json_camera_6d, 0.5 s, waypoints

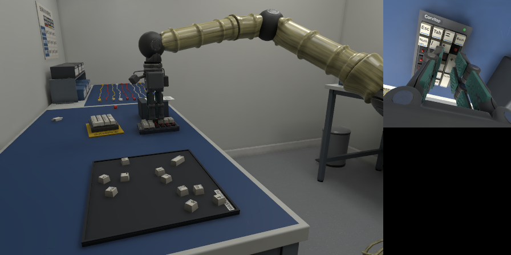R -128 -51 925, 1 96 28, -29 -27 92, 24. Camera 1129, -1 -96 -28
{"arm": {"position": [-0.128, -0.051, 0.925], "rotation": [-0.956, 0.097, -0.277, -0.293, -0.268, 0.918], "gripper": 0.024}}

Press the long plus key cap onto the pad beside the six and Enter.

{"arm": {"position": [-0.133, -0.035, 0.917], "rotation": [-0.956, 0.096, -0.277, -0.293, -0.270, 0.917], "gripper": 0.024}}
